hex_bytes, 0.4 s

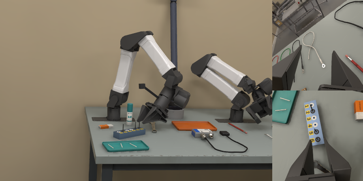R 49 467 1794, -49 77 -41, -65 0 76, 30. L 570 420 1880, -1 38 -93, -73 63 26, 75. Camera 523, 1 19 98, 100 -6 0

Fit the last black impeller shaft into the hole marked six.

94A7FF5338556E79EC993800800800800800800000
